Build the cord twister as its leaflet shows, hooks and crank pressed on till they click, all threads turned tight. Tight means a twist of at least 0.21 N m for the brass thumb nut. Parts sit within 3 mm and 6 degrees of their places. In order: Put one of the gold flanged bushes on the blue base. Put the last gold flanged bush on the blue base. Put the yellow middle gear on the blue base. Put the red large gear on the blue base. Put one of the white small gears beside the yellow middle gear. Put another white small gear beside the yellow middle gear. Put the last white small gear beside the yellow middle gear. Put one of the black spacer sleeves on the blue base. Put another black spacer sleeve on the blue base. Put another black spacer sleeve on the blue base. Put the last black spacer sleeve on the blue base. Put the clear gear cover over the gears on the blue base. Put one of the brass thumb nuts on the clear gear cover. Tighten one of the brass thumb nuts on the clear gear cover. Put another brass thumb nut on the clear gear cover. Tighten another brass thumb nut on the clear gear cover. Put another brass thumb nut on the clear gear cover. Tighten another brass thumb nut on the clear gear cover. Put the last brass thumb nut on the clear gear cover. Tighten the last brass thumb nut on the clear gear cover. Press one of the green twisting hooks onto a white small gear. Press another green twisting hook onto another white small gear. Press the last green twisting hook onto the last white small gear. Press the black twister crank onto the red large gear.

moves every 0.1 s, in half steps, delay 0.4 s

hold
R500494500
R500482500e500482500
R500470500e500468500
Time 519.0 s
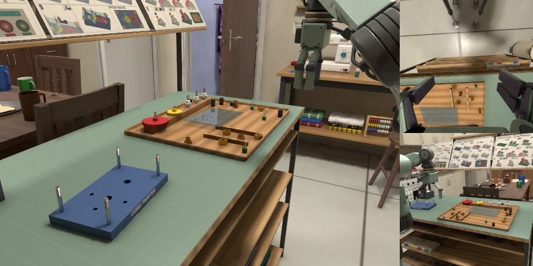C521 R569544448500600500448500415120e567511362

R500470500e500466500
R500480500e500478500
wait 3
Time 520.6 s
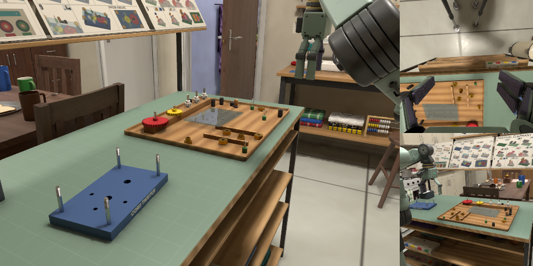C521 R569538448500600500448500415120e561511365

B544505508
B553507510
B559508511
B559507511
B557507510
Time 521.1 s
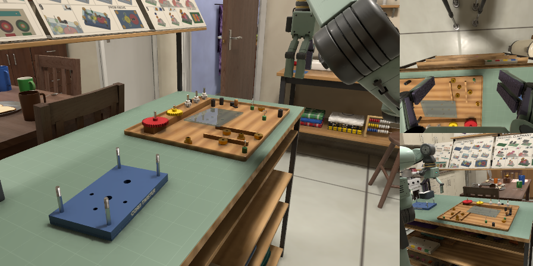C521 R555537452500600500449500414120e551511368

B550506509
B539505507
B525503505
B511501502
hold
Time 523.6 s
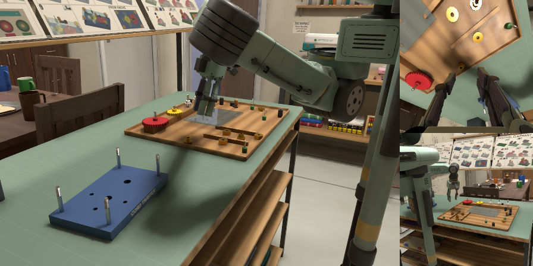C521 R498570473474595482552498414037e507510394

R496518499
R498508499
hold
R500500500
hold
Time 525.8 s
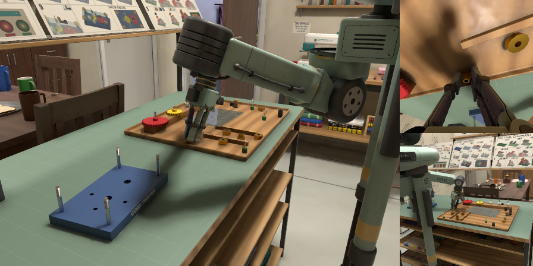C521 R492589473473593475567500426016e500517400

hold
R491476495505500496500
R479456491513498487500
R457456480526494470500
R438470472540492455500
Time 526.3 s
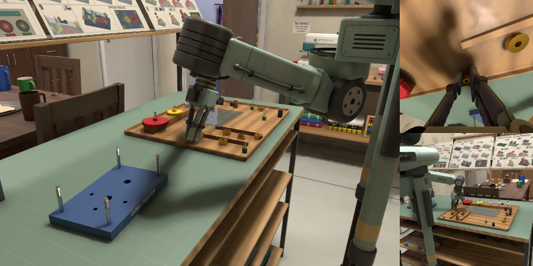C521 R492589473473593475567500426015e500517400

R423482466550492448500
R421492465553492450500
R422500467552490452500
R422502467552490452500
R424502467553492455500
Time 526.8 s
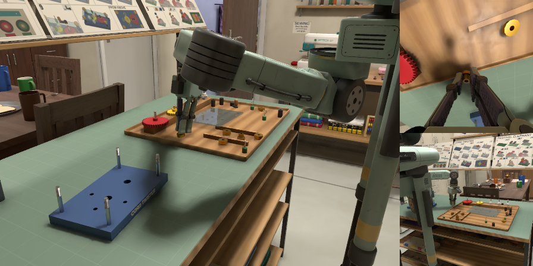C521 R482580469498600497570499428015e507529382

R424504467553492455500
R426516471551492456500
R432532473549492459500
R452544481534494473500
R475546490517496485500
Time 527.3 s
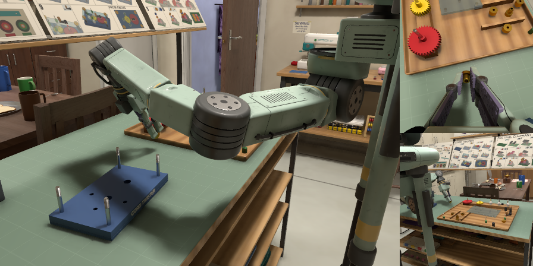C521 R461579460539580545575501434015e506553379

R491534498
R497522500
R499510502
R500504500500500500519
hold
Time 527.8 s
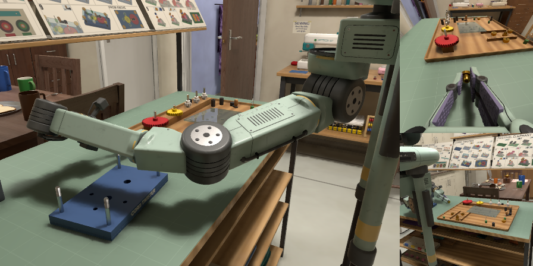C521 R448589454553549569579500439015e502566388

hold
R502502501
hold
hold
hold
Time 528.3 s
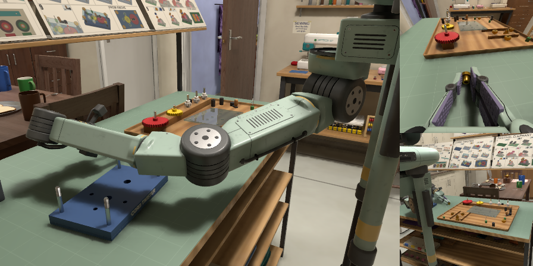C521 R448590454553549569579500439023e502566388

hold
R500484500492502507508
R500468500482502514500
R505470504465504529500
R510482510451506541500
R511486516443506547500
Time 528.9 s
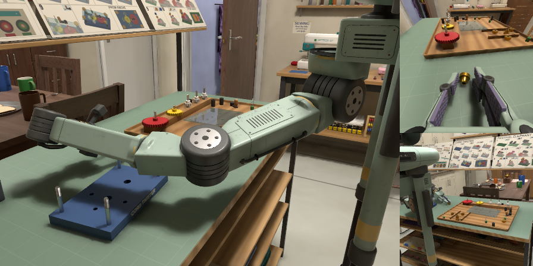C521 R448589454553551568579500438034e502565388

R512488517442506549500
R514488518442506549500
R514490518445506549500
R514488518445506551500
R512486517447506550500
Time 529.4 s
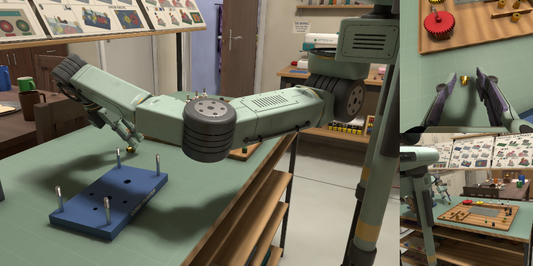C521 R450584457529589534576500434042e503546383

R509490515452506546500
R507496510458504538500
R504506505476502522500
R500512503
R500510500499500502500
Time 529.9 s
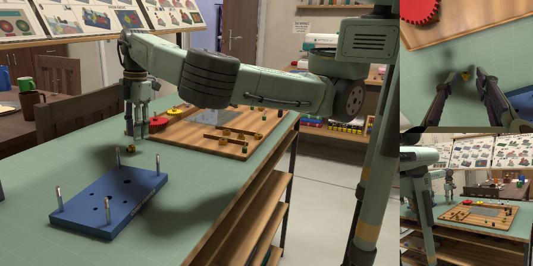C521 R453581462485598486572500430042e503524390

hold
hold
R500500500
hold
hold
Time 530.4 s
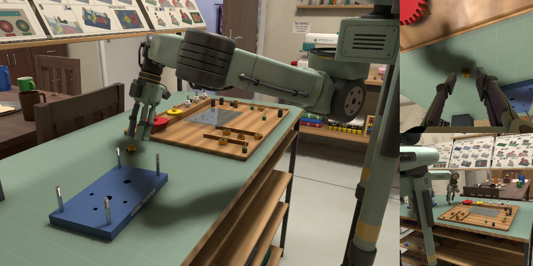C521 R454583462475594475571500430042e502521393

R497516498501500498491
R494532495501502498500
R495536494
R496530495
R497522498
R498514499
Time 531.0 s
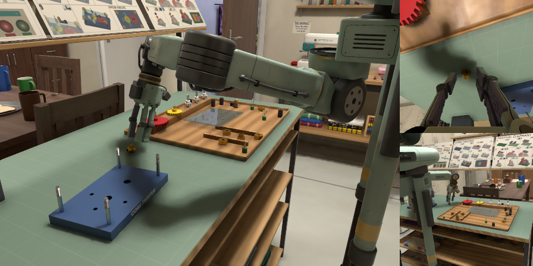C521 R453586462476594476571500429038e501523393

hold
hold
R500504500500500500481
hold
hold
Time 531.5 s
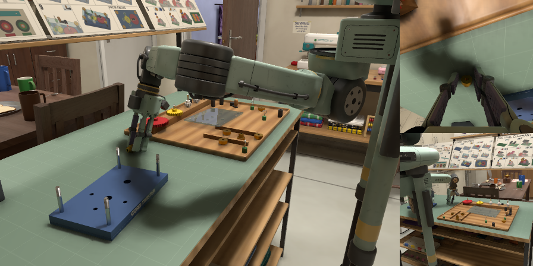C521 R452591461476594476570500429033e501525392

hold
hold
hold
hold
hold
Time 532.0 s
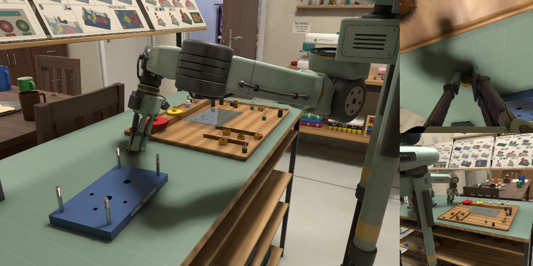C521 R453591461476594476570500429023e501525392

R503478492504498498500
R509452482508496493500
R520436457517490485500
R529438436527482475500
R530450425534480473500
R525462421535480471500
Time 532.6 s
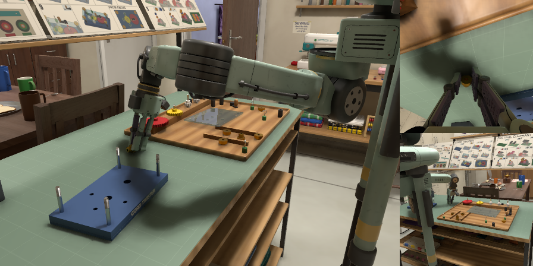C521 R453588460477595477571500430022e503523390

R520476422540478470500
R515486421545476471500
R511494420545476471500
R507498419546476473500
R501500417548476477500
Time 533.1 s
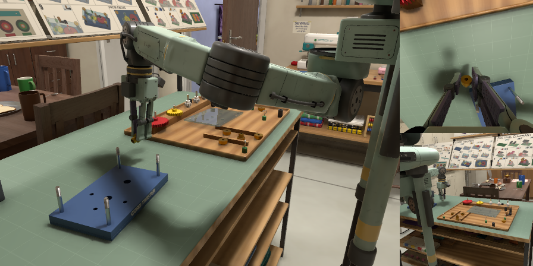C521 R460575442500600502581501442022e517529369

R495498415550474481500
R491498417549476482500
R486500416551476483500
R481504417549476485500
R475506415550476488500
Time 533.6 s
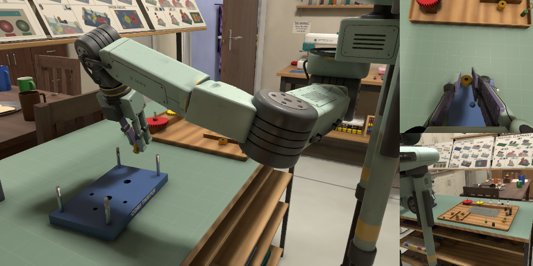C521 R462573421517587547593502463022e532547356

R469510418545480491500
R467516422540480493500
R472522441531484496500
R482528461521490499500
R489524481510496500500
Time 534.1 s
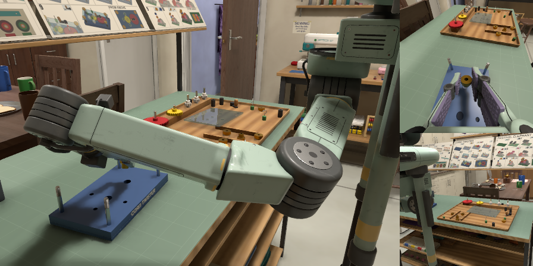C521 R457573398512554584599501485022e536563354

R495518494503498500500
R497512500
hold
hold
hold
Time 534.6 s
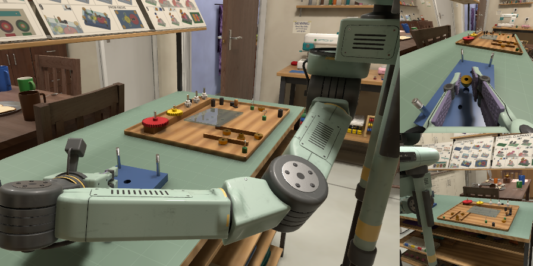C521 R451579386504534594600500495022e534568357

hold
R500510500
R499514502
R499520502
R498502499500500500500
R500500500504500501500
R500498500
hold
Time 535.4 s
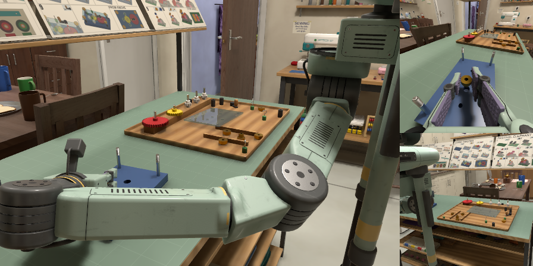C521 R451579386504536593600500495022e534567357

hold
hold
R500496503502506501500
R500490503502510501500
R499490502499516502500
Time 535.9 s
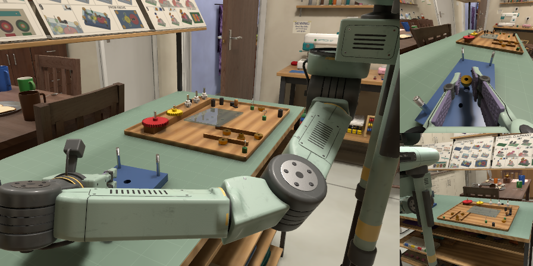C521 R451579386504535594600500495022e534568357

R499496504497522500500e456458521
R499504514498524499500e455432519
R500506507498518499500e463412515
R499506494497508500500e474434510
R497510490496502502500
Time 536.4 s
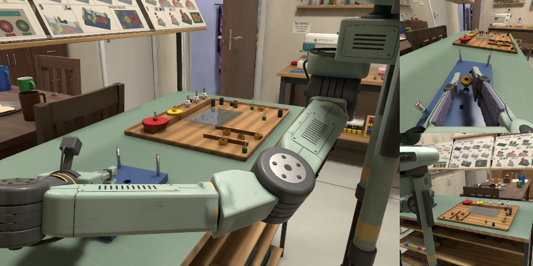C521 R451578386515535593599501484022e527563360

R500514497
hold
hold
hold
hold
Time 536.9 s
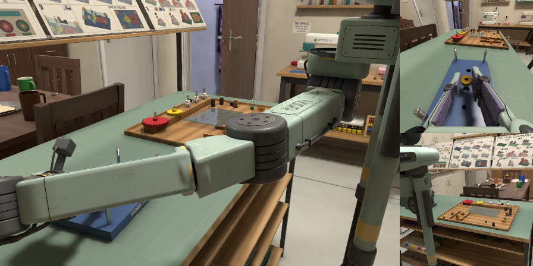C521 R451580386523536590597501475022e521551363

hold
R500504500501500498500
R498510499
R498514499501498498500
R500512500
R500512500
R500510500
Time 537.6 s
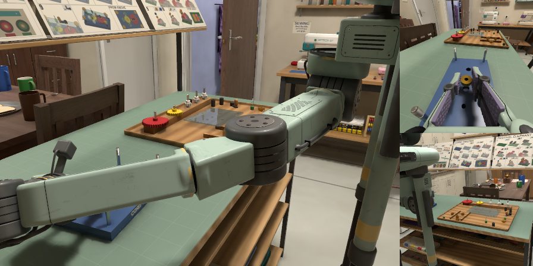C521 R451581386523536591597500475022e521552363

R500510500
R500510500
hold
hold
R500500500500500500511
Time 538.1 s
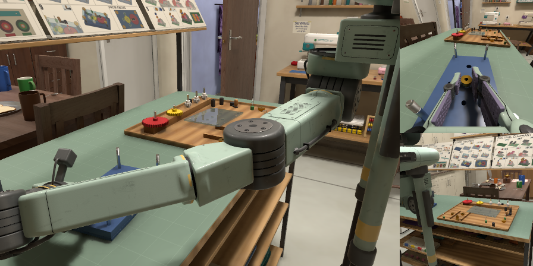C521 R451584386522535591597500476022e521553363

hold
hold
hold
hold
R500488503497500500500
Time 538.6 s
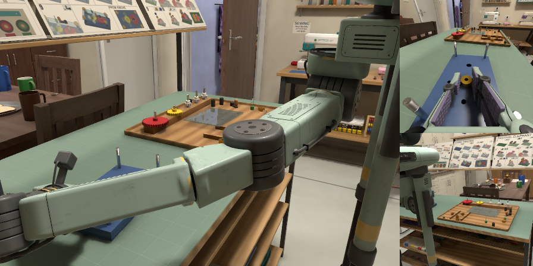C521 R451585386522535591597500476032e521554364

R498466506494500501500
R499452522486500505500
R499454544474498508500e538432471
R504460561465498509500
R508468565463496509500
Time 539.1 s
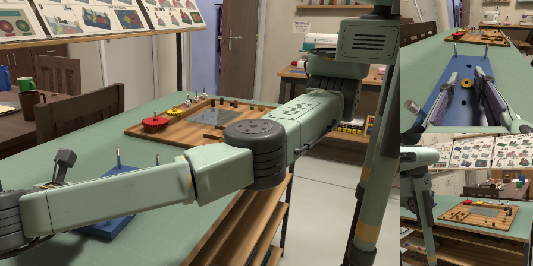C521 R451582387522537590597499476033e522552363

R517478573463496509500
R531484584464496508500
R541492592464498508500e543412500
R548496595464498508500e534414508
R552500596462498506500e524442508
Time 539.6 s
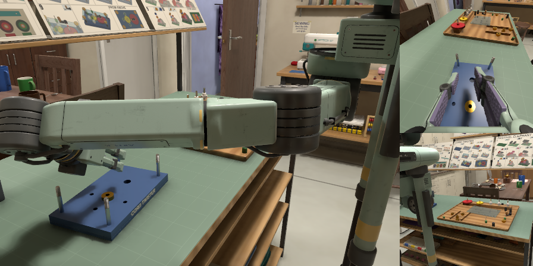C521 R452572402517563575598500478033e532533357

R557502597461496508500e514470505
R560502596464498508500e500486507
R562500593467498507500e486490512
R563498589468498506500e469498517
R567498587470498507500e456504524
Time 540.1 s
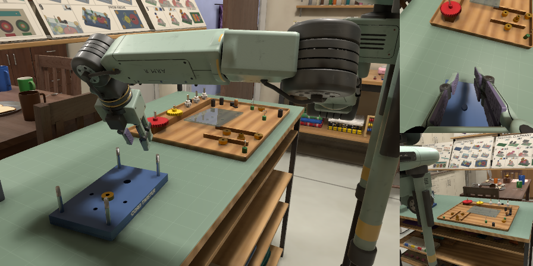C521 R465572428510586549598499481033e540515358

R568500585471498505500e442508533
R573500586471498505500e427508550
R571500582471498505500e416510564
R575502580469498504500e411504580
R580502577469498504500e413496597
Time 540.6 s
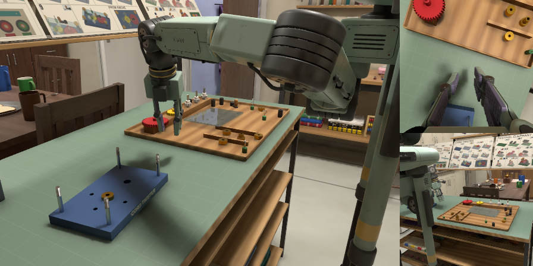C521 R483572452504598521598500482033e531515364

R586504569469498504500e427478608
R594506562469498504500e433478620
R598508553470496502500e444478626
R597510544472496504500e449492625
R592510538473498502500e461494629
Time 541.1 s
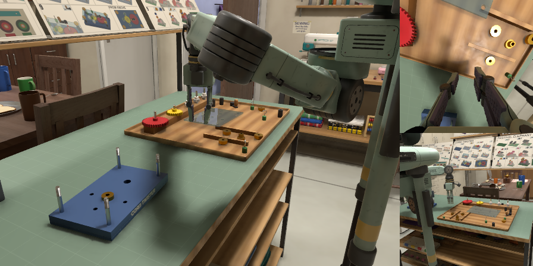C521 R506572474498599490599501484033e509513386

R580516531478500503500e478490614
R557526518483498502500
R532528507490498500500
R514522501
R503514500
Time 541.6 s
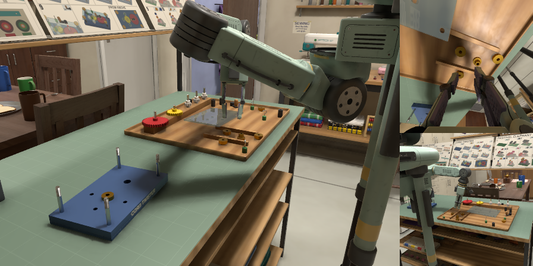C521 R528575484494594468599501486033e498509420

hold
hold
hold
hold
R501516496500500500491
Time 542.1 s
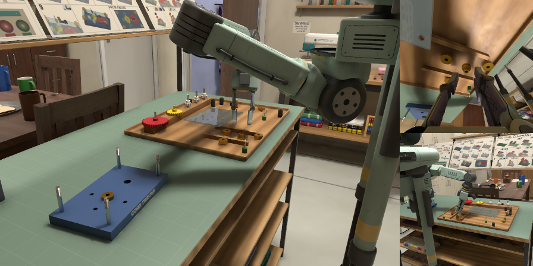C521 R533580485495593463599500486033e497510427

R500532493
R498536493
R499530494
R501522496
R500516497
hold
